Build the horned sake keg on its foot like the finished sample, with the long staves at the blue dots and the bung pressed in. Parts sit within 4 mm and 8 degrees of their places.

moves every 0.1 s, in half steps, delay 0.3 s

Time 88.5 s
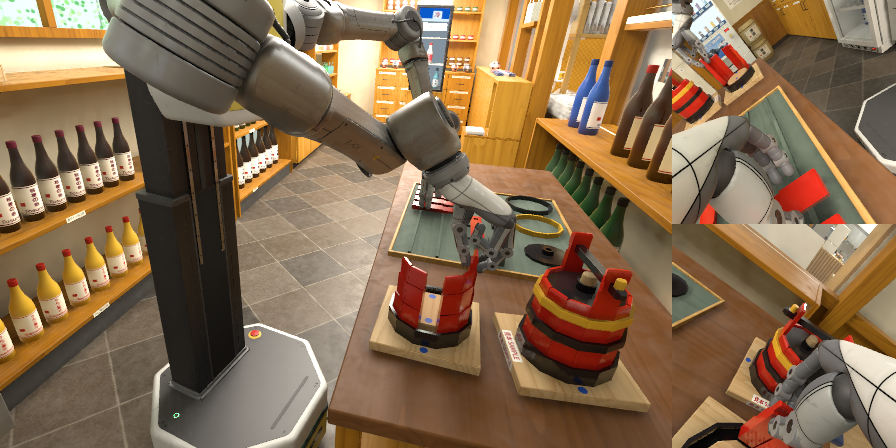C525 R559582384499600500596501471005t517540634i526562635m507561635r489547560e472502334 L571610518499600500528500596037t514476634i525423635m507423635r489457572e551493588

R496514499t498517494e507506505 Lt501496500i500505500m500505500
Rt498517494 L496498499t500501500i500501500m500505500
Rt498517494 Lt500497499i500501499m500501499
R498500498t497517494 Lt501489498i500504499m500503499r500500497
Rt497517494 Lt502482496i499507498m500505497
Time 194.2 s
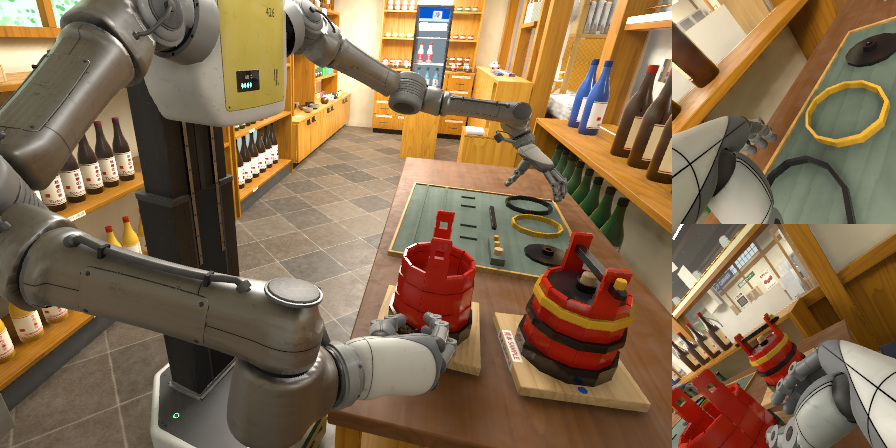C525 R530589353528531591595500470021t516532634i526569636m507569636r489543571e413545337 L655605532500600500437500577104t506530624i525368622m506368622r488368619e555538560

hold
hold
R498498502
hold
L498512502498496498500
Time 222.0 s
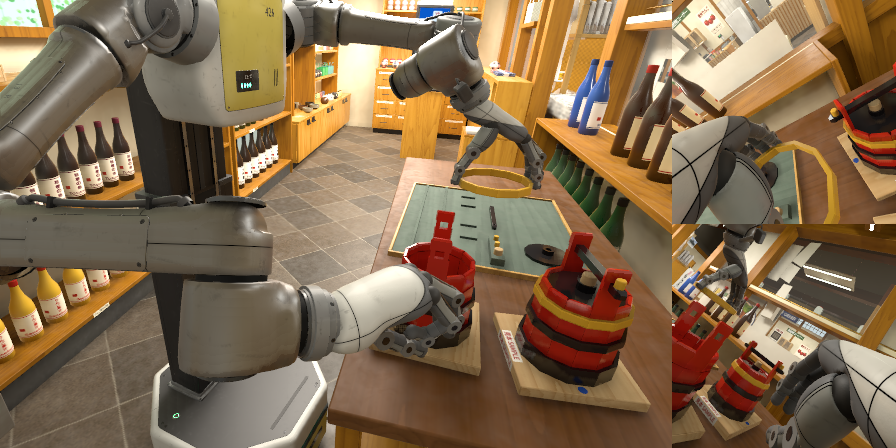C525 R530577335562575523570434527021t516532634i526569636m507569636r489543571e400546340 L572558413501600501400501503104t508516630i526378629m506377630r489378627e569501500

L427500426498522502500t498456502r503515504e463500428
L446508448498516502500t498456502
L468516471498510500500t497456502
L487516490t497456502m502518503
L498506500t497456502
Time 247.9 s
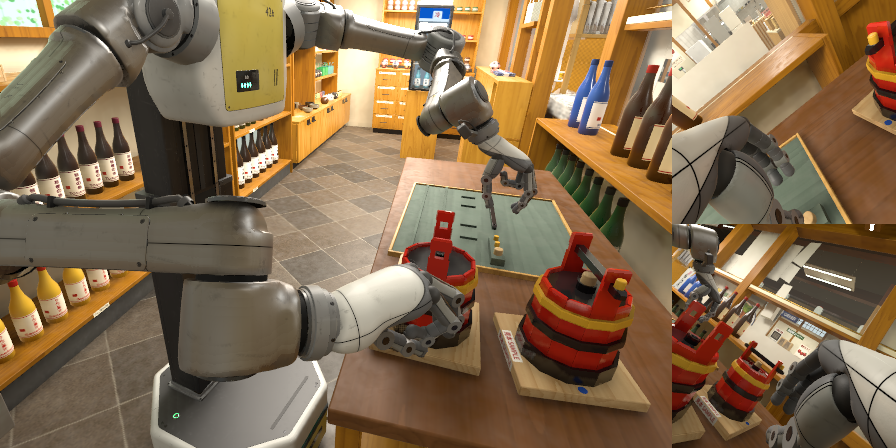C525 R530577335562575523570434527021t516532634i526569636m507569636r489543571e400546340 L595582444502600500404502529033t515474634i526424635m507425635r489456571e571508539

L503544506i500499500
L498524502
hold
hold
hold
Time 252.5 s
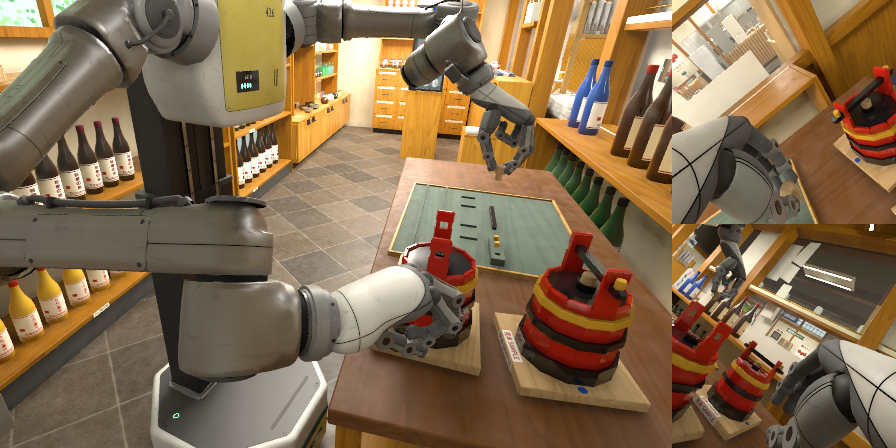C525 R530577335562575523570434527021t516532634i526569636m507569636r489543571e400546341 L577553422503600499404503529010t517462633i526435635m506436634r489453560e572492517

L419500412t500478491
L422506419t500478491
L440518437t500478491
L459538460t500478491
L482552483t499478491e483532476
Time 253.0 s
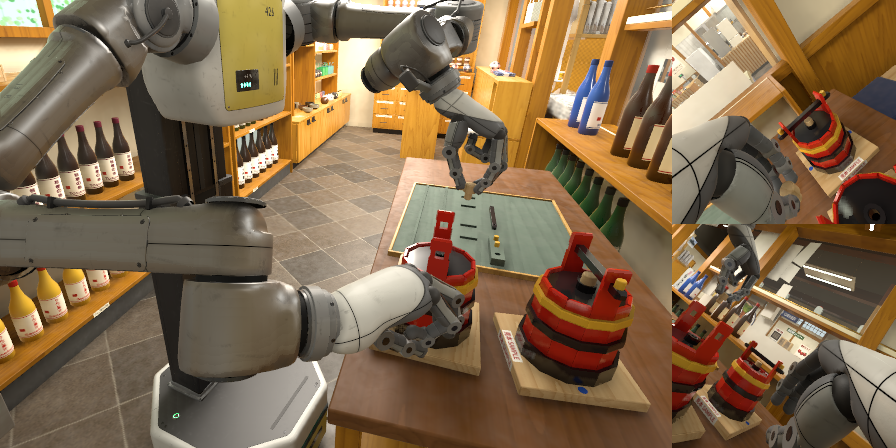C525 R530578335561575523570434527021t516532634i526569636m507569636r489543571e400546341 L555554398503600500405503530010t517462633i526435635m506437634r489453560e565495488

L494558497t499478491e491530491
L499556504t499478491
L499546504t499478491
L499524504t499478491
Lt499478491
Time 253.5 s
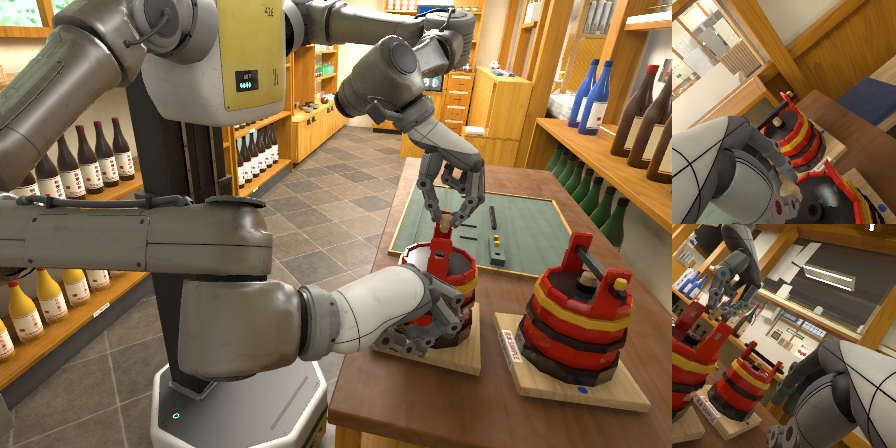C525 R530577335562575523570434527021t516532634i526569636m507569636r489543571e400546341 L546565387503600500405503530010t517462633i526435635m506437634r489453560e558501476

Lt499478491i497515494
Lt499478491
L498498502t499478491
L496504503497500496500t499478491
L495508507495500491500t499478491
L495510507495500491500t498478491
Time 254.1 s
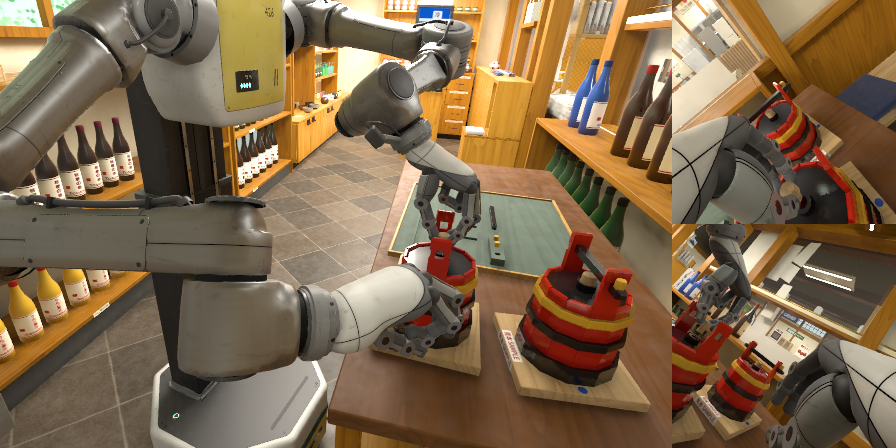C525 R530577335562575523570434527021t516532634i526569636m507569636r489543571e400546341 L546571388503600500405503530010t517462633i526435635m506437634r489453560e558506476

L497510506497502496500t498478491
L497508504498514498500t498478491
L499506504500526498500t498478491
L501504506500532500500t498478491e515488522
L501504506500528500500t498478491
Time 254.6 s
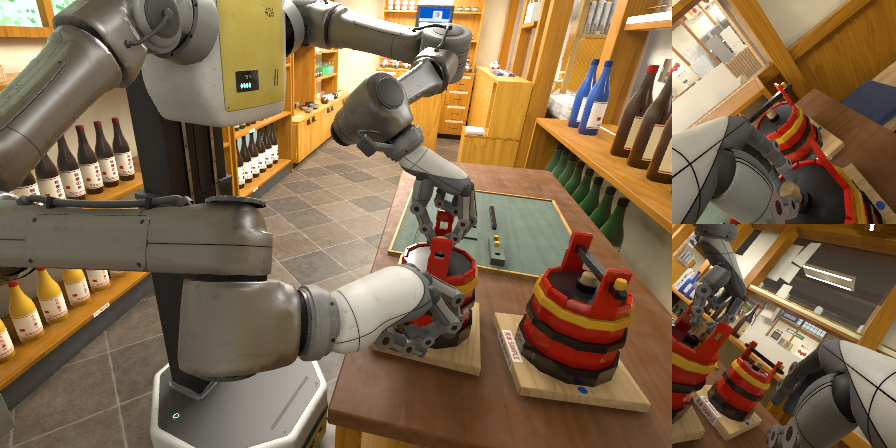C525 R530577335562575523570434527021t516532634i526569636m507569636r489543571e400546341 L546574388508600496405509530010t517462633i526435635m506437634r489453560e558508476

L499504504500506500500t498478491
L498504502500482502500t498478491
L498504500500470502500t498478491
L498504502500468500500t497478491
L498504502500478500500t497478491
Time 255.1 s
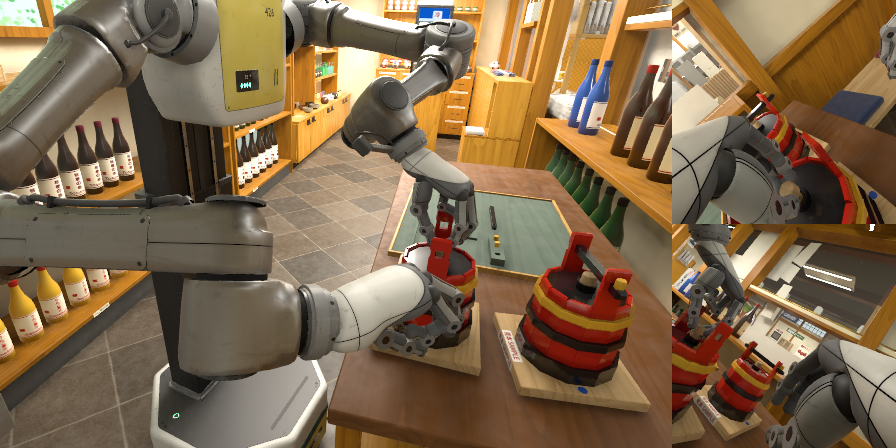C525 R530577335562575523570434527021t516532634i526569636m507569636r489543571e400546341 L546575388508600495413510548010t517462633i526435635m506437634r489453560e560506480

Lt497478491
Lt497478491
Lt497478491
Lt497483494i498511496m500506497
Lt499494498i499504499m500502499
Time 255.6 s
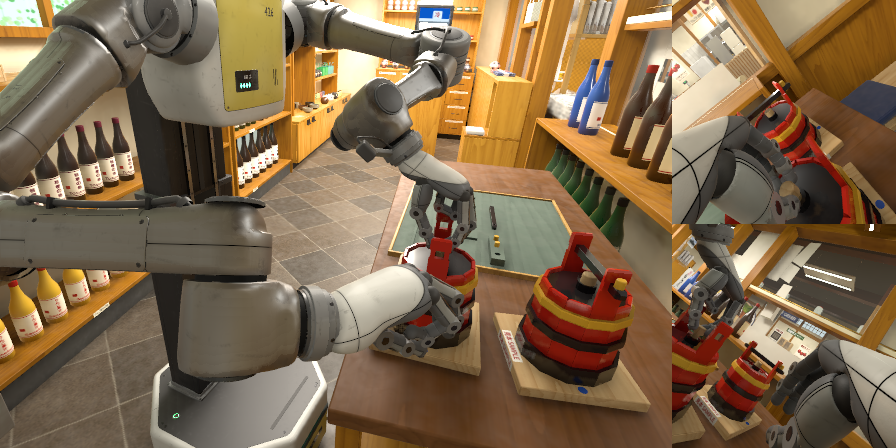C525 R530577335562575523570434527021t516532634i526569636m507569636r489543571e400546341 L546575388508600496405509530010t517462633i526435635m506437634r489453560e557509476

Lt500501500i500499500m500499500
hold
Li500499500m500499500
Lt500501500m500499500
Lt500503500i500498500m500497500
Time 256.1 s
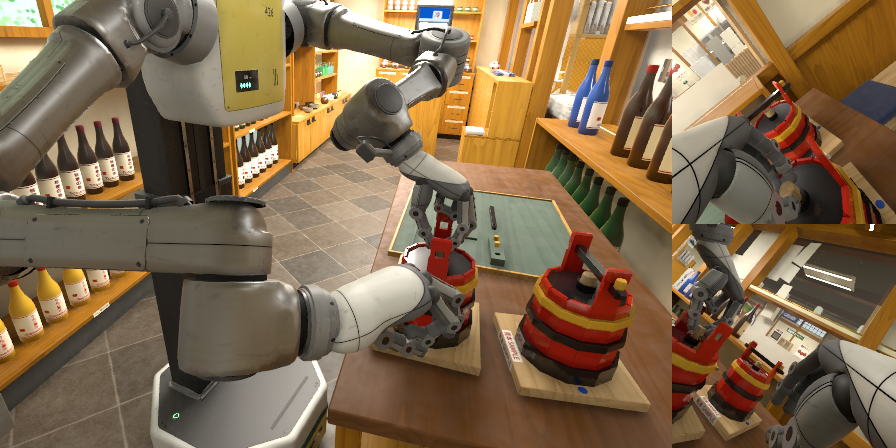C525 R530577335562575523570434527021t516532634i526569636m507569636r489543571e400546341 L546575388509600496405509530012t516463633i526434635m506436634r489453560e557509476

L497498504t499504500i500496500m500496500
hold
Lt500503500i500498500m501497501r500502505
Lt500502501r500503507
Lt500502501m501498501r500503507
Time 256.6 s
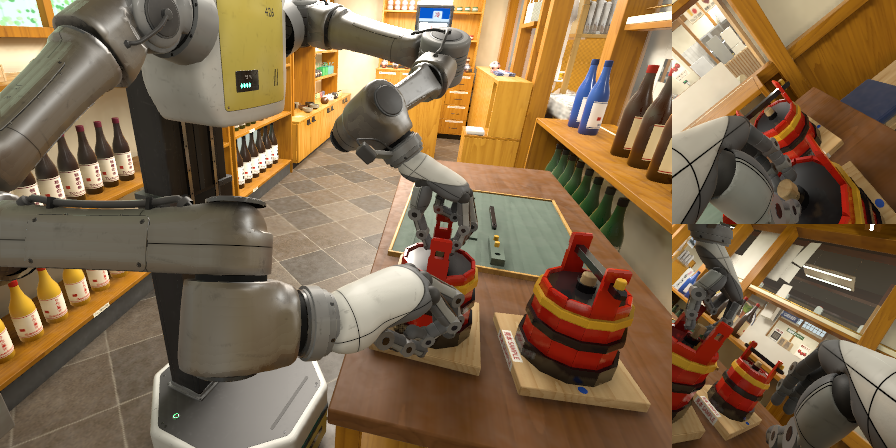C525 R530577335562575523570434527021t516532634i526569636m507569636r489543571e400546341 L546576388508600497405509530019t516466633i526431635m506432634r489453560e557509476

L500496502r500501505
L504484503500500502500r500500504e502484498
L508472501501500506500
L514470500503500506500
L519476496501500504500
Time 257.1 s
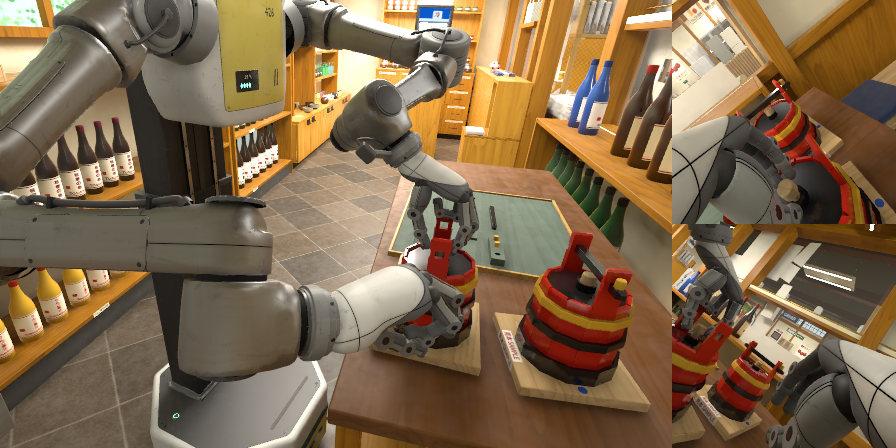C525 R530577335562575523570434527021t516532634i526569636m507569636r489543571e400546341 L546576388508600497405509530025t515470634i526429635m507429635r489457568e557509476

L523488495502500502500
L523498495
L512502498
L504500501498500500500
hold
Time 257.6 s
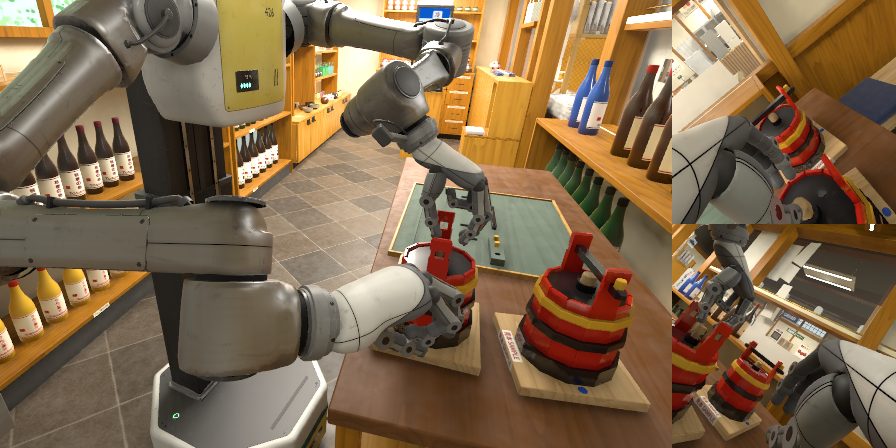C525 R530577335562575523570434527021t516532634i526569636m507569636r489543571e400546341 L550570387504600499405504530025t515470634i526429635m507429635r489456571e559505477

hold
L497504504
L497510504t500501500
L498514502
L500518502
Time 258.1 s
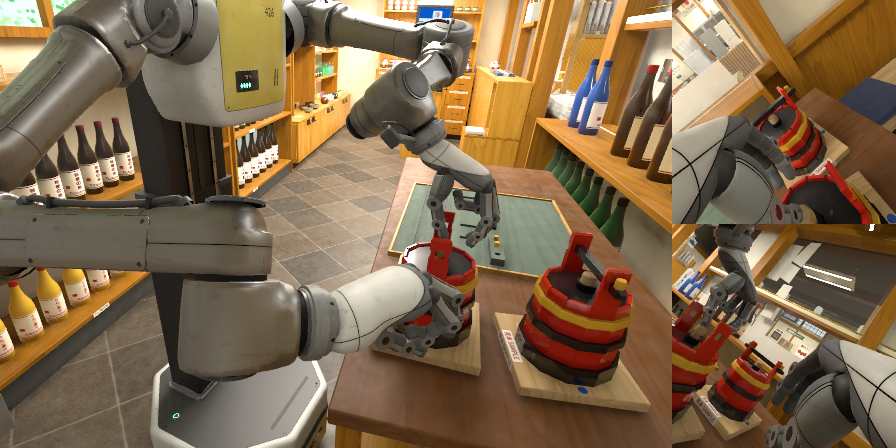C525 R530577335562575523570434527021t516532634i526569636m507569636r489543571e400546341 L552571386504600498405504530025t515470634i526429635m507429635r489456571e559505477

L500520502
L499522504
L499528504
L502532502t500500501
hold
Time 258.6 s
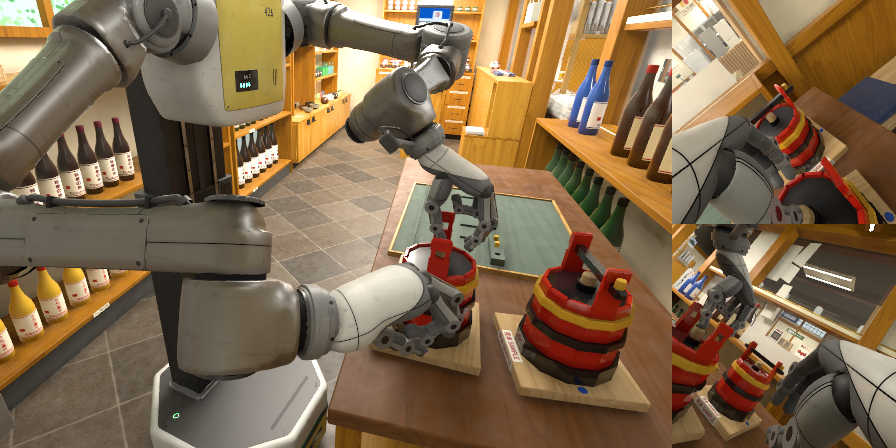C525 R530577335562575523570434527021t516532634i526569636m507569636r489543571e400546341 L551572386504600498405504530026t515471634i526429635m507429635r489456571e558507477

L504532503
hold
hold
L504534501
L506534501
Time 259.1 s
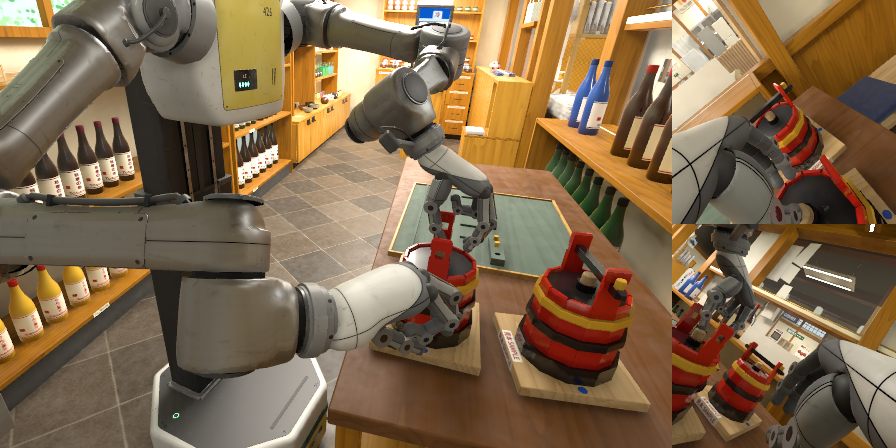C525 R530577335562575523570434527021t516532634i526569636m507569636r489543571e401546341 L551573386503600498405503530025t515470634i526429635m507429635r489456571e558507477

L506534501
L506534499t500499501
L506536501
Lt500497501
Lt501496501
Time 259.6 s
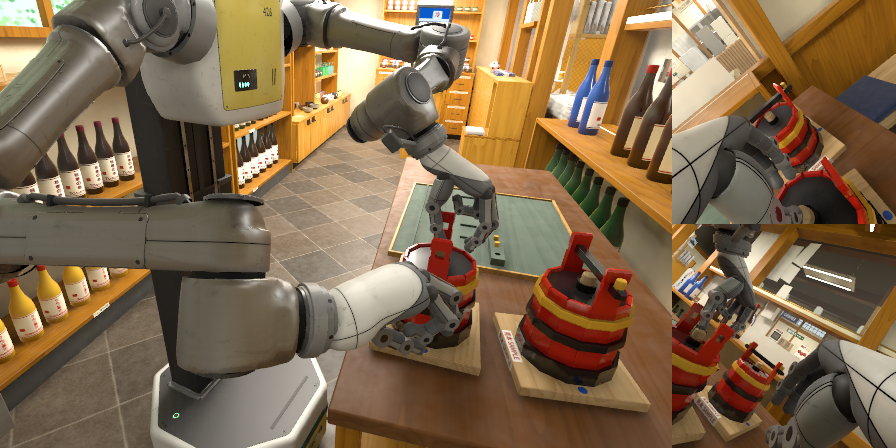C525 R530577335562575523570434527021t516532634i526569636m507569636r489543571e401546341 L551573386502600498405503531027t515472634i526429635m507429635r489456571e558507477

L502536502t501495501
L502534502t501494500
L502526502e495506493
L502516502t501493499
L500504502
L499494504t501493499
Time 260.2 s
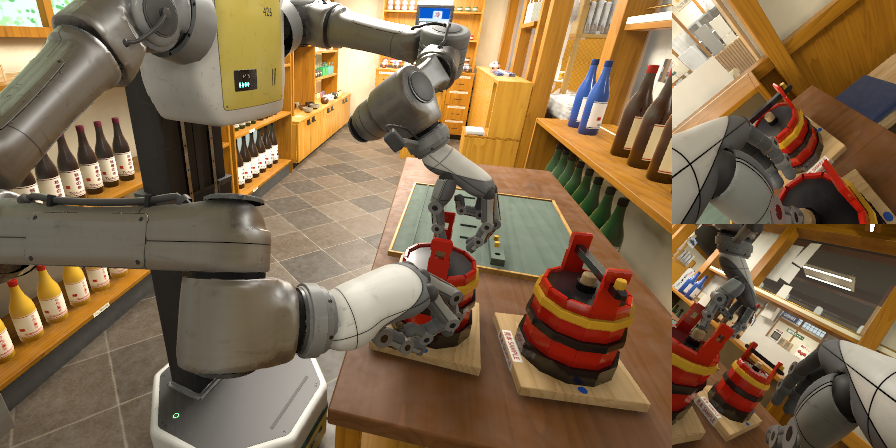C525 R530577335562575523570434527021t516532634i526569636m507569636r489543571e401546341 L552572386501600498405502531028t515473635i526429635m507429635r489456571e558507477

L499492504
Lt500498499
L495500505t500503500
L497506504
L500512502t500503500
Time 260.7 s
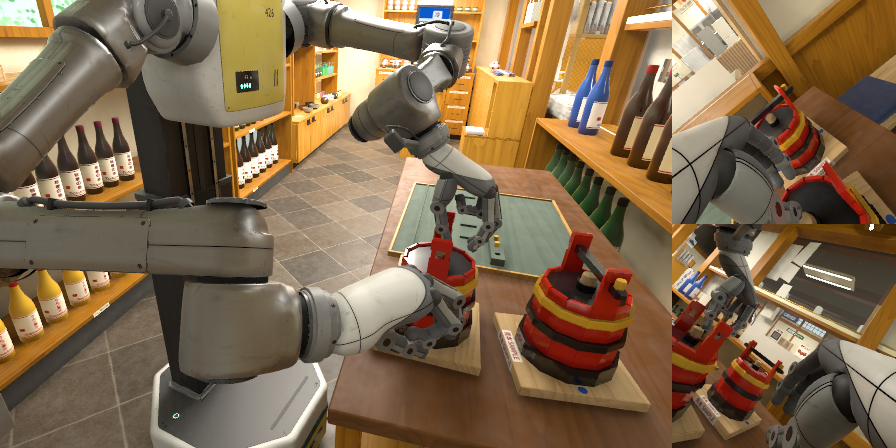C525 R530578335561575524570434526021t516532634i526569636m507569636r489543571e400546340 L552572385503600499405503530022t516467634i526429635m507429635r489456571e558506477

L502514502
L502520502
L504524503t499503501
L504526503
L502530502t499507502
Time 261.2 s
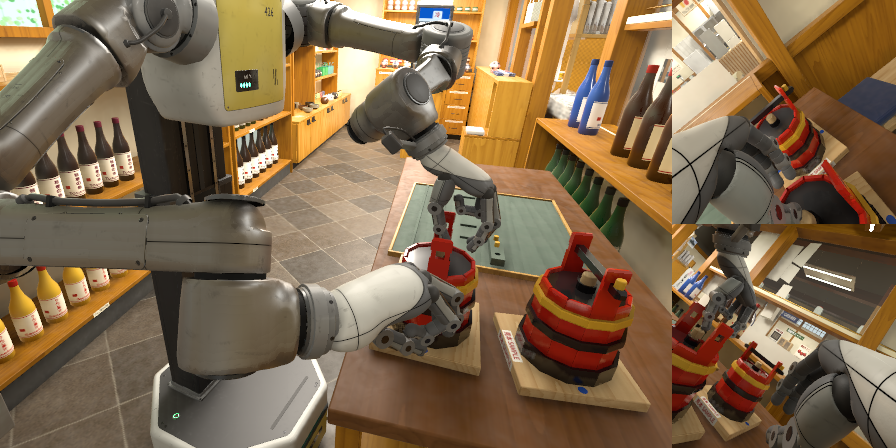C525 R530577335562575523570434527021t516532634i526569636m507569636r489543571e400546341 L552572386504600498405504530024t515469634i526429635m507429635r489456571e558506477

hold
Lt498508502
Lt498509503
L501530504t498510503
Lt498510503
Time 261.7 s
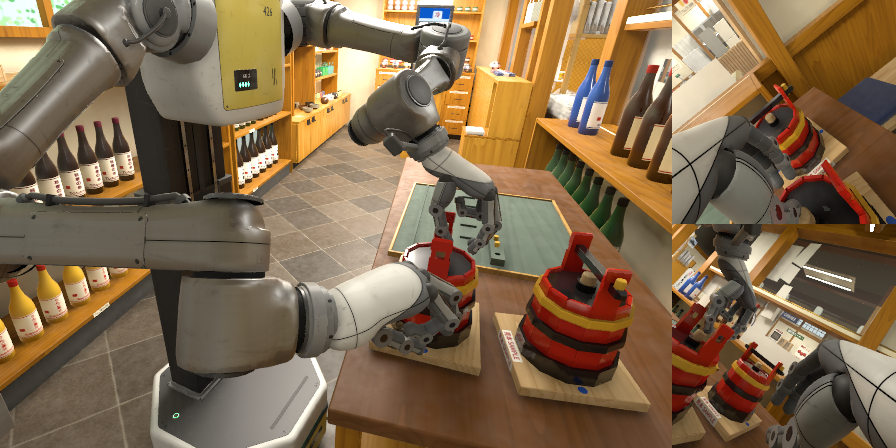C525 R530577335562575523570434527021t516532634i526569636m507569636r489543571e400546341 L552573385503600498405504530021t516466633i526429635m507429635r489456571e558507477

L499532506t498511503
L497532508
L495534507t498512503
L495534509t498514503
Lt497515503
L497534510t497517503
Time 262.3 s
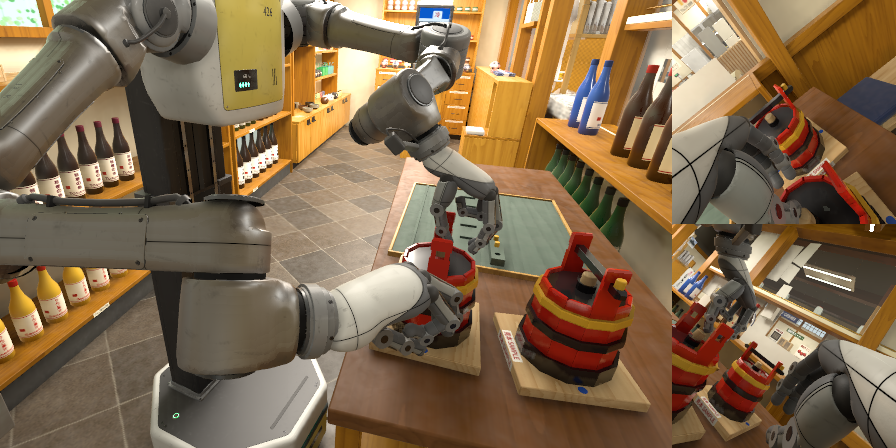C525 R530577335562575523570434527021t516532634i526569636m507569636r489543571e400546341 L553573385503600498405504530021t516466633i526429635m507429635r489456571e558507477

L494534511t497519503
L494534511t496520503
Lt496522504
L497534510t496524504
Lt495526504
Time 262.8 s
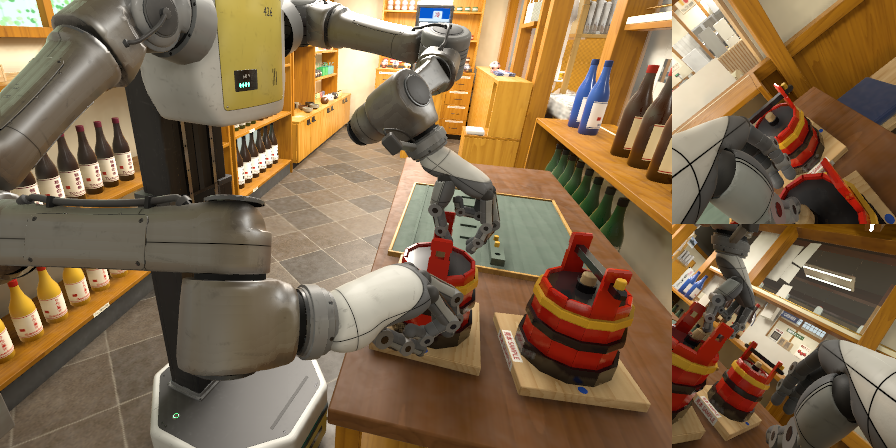C525 R530577335562575523570434527021t516532634i526569636m507569636r489543571e400546341 L552573386503600497405504530018t516463633i526429635m507429635r489456571e558508477

Lt495528503
Lt495530503
L497534510t495531503
L492534511t495531503
L490534511t494532503
L491530509t495530502
L489530509t495530502
L487532510t495530501
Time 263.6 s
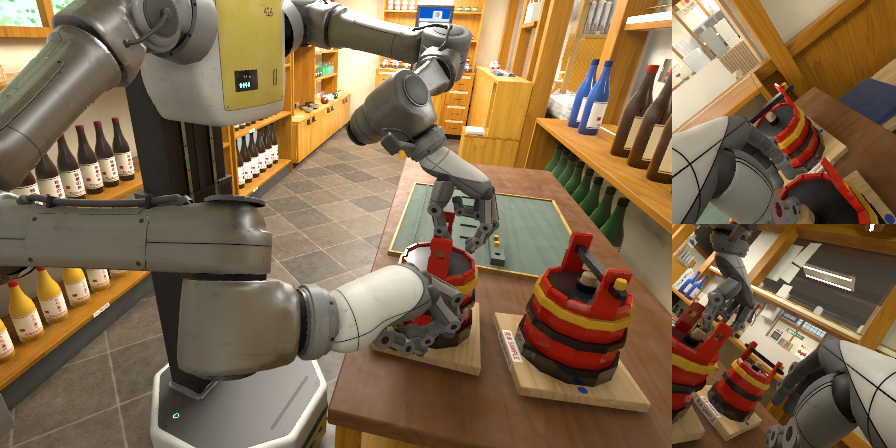C525 R530577335562575523570434527021t516532634i526569636m507569636r489543571e400546341 L552574386503600497405504530022t516467633i526429635m507429635r489456571e559508477

hold
Lt495531501
L491530507t495532502
Le495510495
Lt495532502
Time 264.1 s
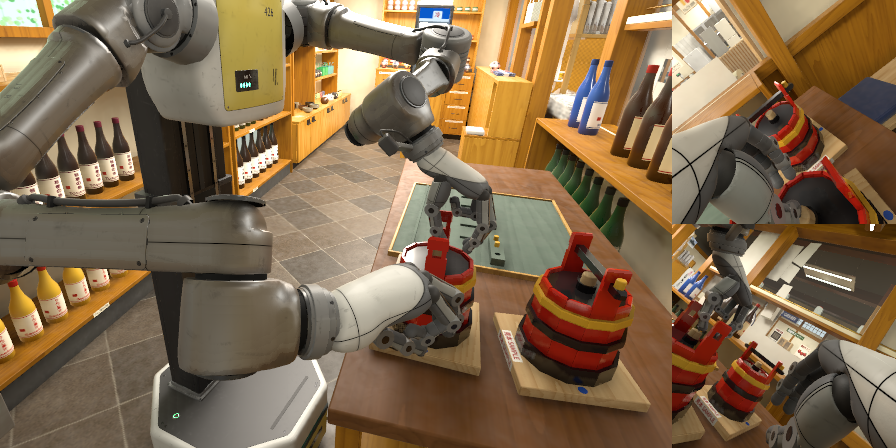C525 R530577335562575523570434527021t516532634i526569636m507569636r489543571e400546341 L551574387504600497405504530022t516467633i526429635m507429635r489456571e558508477

Lt495533502
L493528507
L497522504
L500512502
L497490504
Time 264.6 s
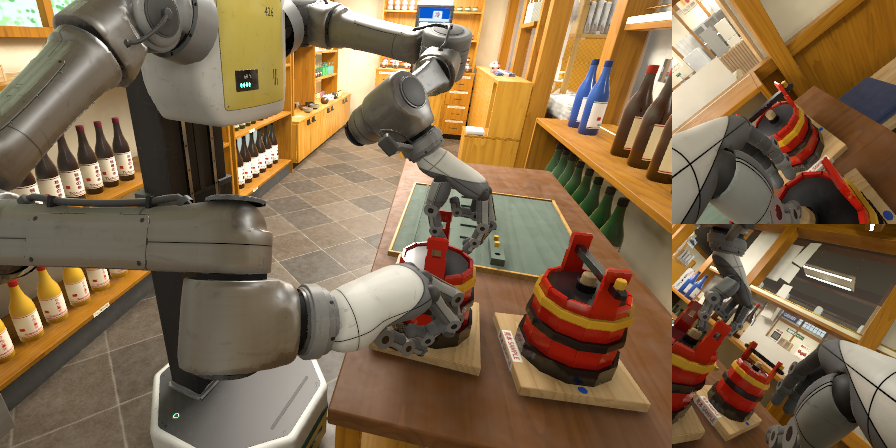C525 R530577335562575523570434527021t516532634i526569636m507569636r489543571e400546341 L551574387504600497405504530023t516468633i526429635m507429635r489456571e558507477

L493466505t496525500
L493436507t501494500e506460501
L491424509t504477500e506450501
L493434507t504476499
L495452505t503485498
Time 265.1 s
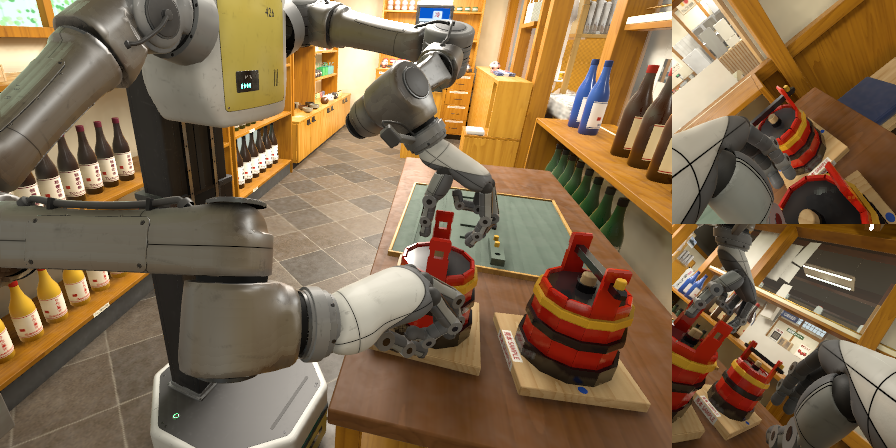C525 R530578335562575524570434526021t516532634i526569636m507569636r489543571e400546341 L551569386503600498405504530053t511498635i526429635m507429635r489456571e559506477

L497474504t501493499
hold
hold
hold
hold
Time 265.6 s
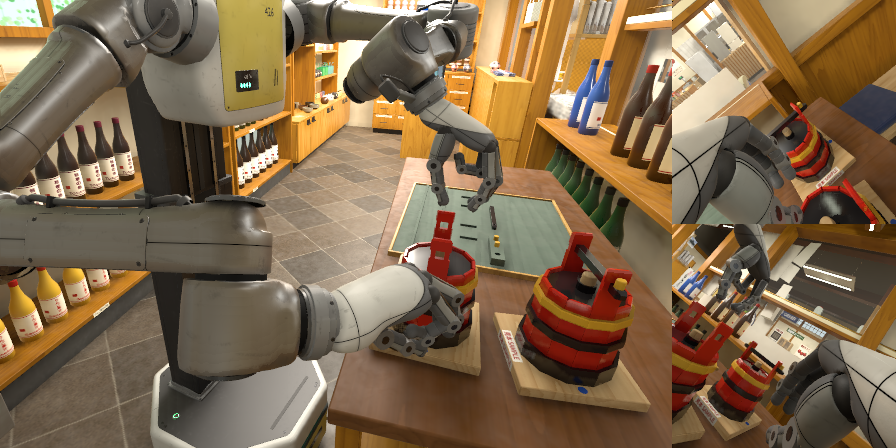C525 R530577335562575523570434527021t516532634i526569636m507569636r489543571e400546341 L550556387504600498405505530026t515471634i526429635m507429635r489456571e560497478

Lt499504501i499494502m500503498
Lt497516502i497480503m499517485
Lt495529501i495469501m499525465
Lt495533498i492469497m500517459
Lt497523497i494480496m501505469
Lt498512497i496491497m501501484
Lm500502493
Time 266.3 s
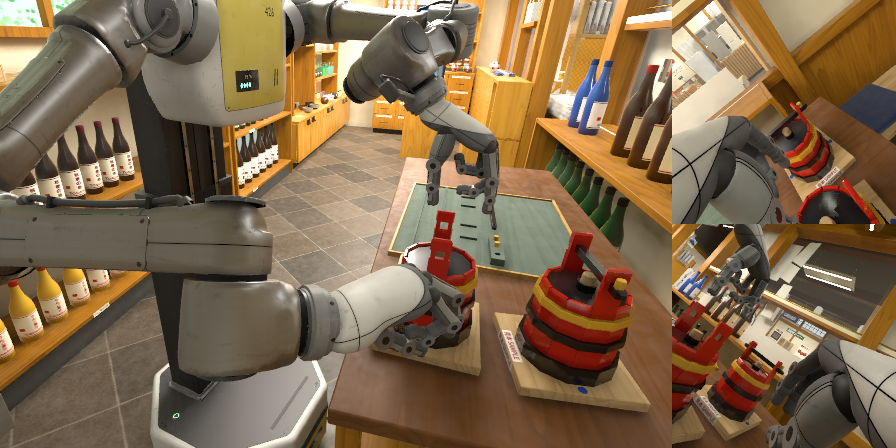C525 R530577335562575523570434527021t516532634i526569636m507569636r489543571e400546341 L550556387504600498405504530050t511493636i522401638m505452607r489456571e560497478

Lm500500494
L501500506t500499501i500502501m500499496
L509502521t501495501i500505501
L519506541t501492501i500508501
L534512565t502490501i500510500e528506558
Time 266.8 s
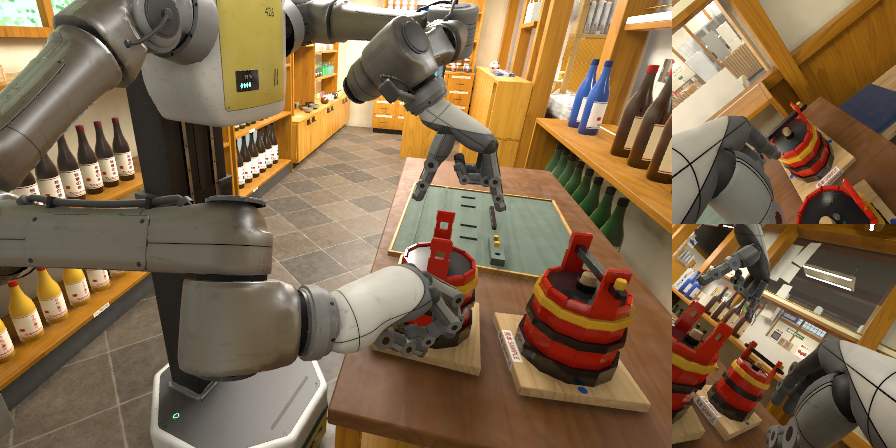C525 R530577335562575523570434527021t516532634i526569636m507569636r489543571e400546341 L550556387504600498405504530073t509510633i516389635m506453581r489456571e560497478

L545516587500500502500t501492500i500510499e535504581
L553520602i500509497e537508600
L558522609t501497499i500509494e532508605
L557524613502500500500t501494499i500509491e527506615
L557524613t502491496i500509491e519504614
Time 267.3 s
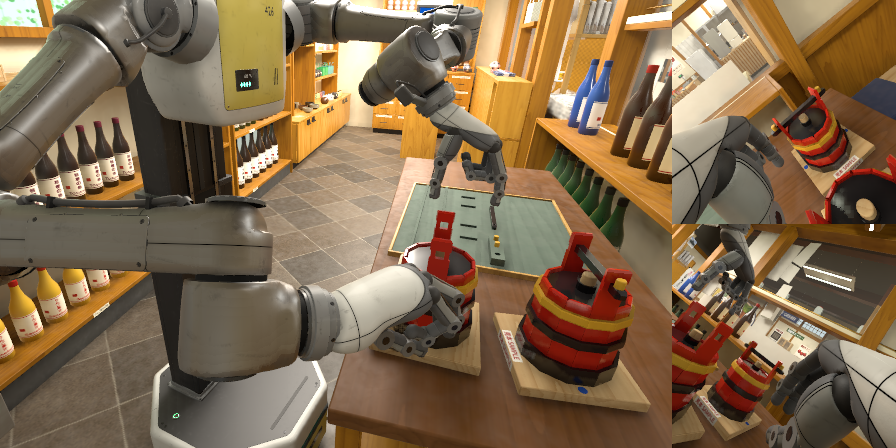C525 R530577335562575523570434527021t516532634i526569636m507569636r489543571e400545341 L558559402504600498405504530053t511498635i517404635m506453580r489456571e566498491

L558524611t502490492i500509494e511506614
L558526611502500502500t503491490i501510498e503506613
L558528611t502491492i501510500e496498617
L558530611t502491496i501505500e489502612
L558530611500498502500t501492499i500505500e481502610
